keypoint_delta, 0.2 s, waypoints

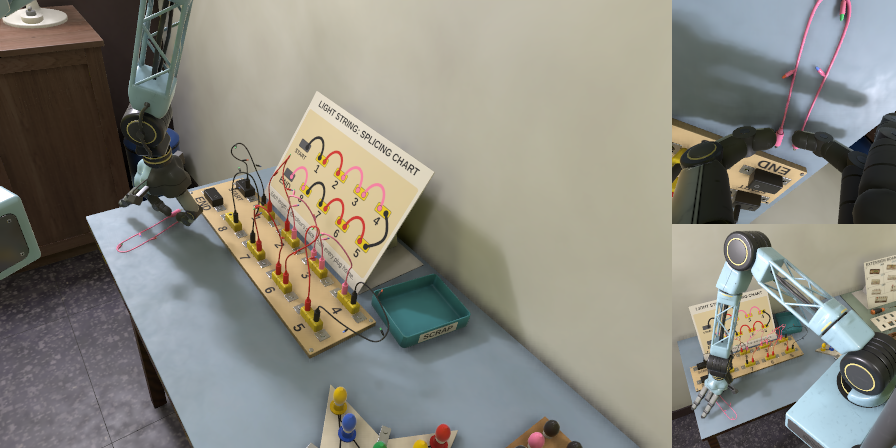R -319 727 928, 3 98 18, -90 -5 43, 18, tips 0 -21 158, 30 123 158, 0 20 160, -30 124 157. Base. Camera 751, 5 61 79, 100 -9 0

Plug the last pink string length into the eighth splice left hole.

R500516498496500505504500500t500499500i500502498m500500500r500500500
